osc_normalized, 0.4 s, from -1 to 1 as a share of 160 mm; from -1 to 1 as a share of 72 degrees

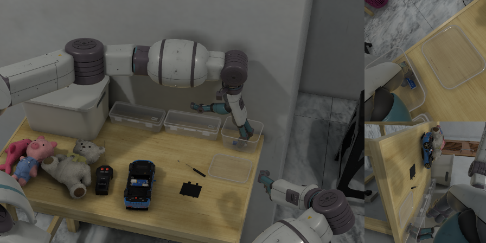R 905 -247 137, 63 59 -50, -69 73 0, 119, tips 21 -14 152, 29 128 154, 6 130 155. L 892 126 70, -41 50 -77, -57 52 64, 119, tips 21 44 130, 31 -160 131, 4 -161 132. Camera 67 -1087 1388, 38 65 -66, 86 -50 0

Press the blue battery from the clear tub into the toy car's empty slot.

[0.000, 0.000, 0.000, 0.000, 0.000, 0.000, -1.00, 0.000, 0.000, 0.000, 0.000, 0.000, 0.000, 0.000, 0.000, 0.000, -0.010, 0.002, 0.294, 0.000, 0.000, 0.000, -1.00, 0.000, 0.000, 0.000, -0.007, 0.000, -0.005, 0.000, 0.000, 0.000]
